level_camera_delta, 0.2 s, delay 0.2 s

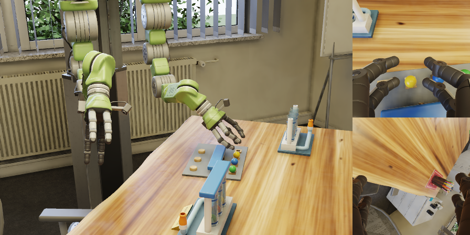R -213 416 973, 4 71 -71, 30 -68 -67, 126, tips 18 -74 147, 18 74 147, -18 74 147, -18 -74 147. L 203 572 1390, 69 67 -29, -38 0 -92, 36, tips 18 26 147, 18 -26 147, -18 -26 147, -18 26 147. Base. Camera 652, -1 33 95, 100 3 0

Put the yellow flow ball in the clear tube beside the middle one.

R500500500t500500500i500500500m500500500r500500500 L506521499500500500499t500500500i500500500m500500500r500501500 B500500500
